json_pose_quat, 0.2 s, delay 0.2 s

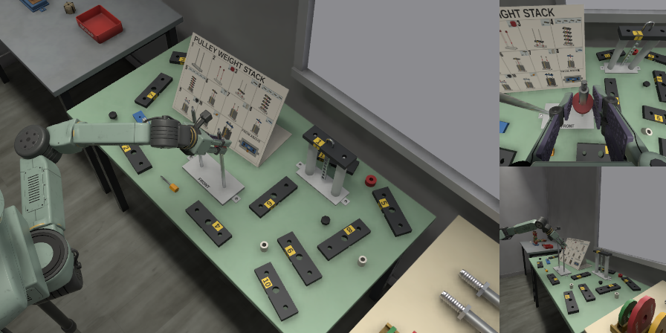R 754 209 256, 65 18 -74, 27 -96 1, 33. Base. Camera 430 -631 1418, 26 51 -82, 89 -46 -1
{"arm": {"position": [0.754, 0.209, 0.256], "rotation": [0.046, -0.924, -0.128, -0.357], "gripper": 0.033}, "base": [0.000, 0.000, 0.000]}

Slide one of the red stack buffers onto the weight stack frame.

{"arm": {"position": [0.754, 0.209, 0.165], "gripper": 0.000}}
